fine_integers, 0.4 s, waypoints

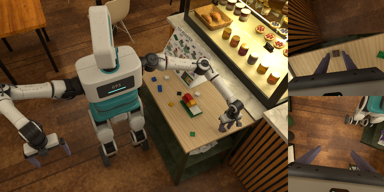R 366 -392 1150, 0 0 -100, 0 100 0, 128. L 439 601 818, 0 0 -100, -10 -100 0, 52. Base. Camera 903 -153 2146, -56 23 -80, 40 92 -2
36576,-39175,115001,16,31413,0,12800,43874,60063,81784,31375,-1548,-33,5162,0,0,0

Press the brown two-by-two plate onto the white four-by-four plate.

36576,-39192,115068,17,31412,-1,12800,43872,60061,80984,31365,-1566,62,5162,16,-2,1
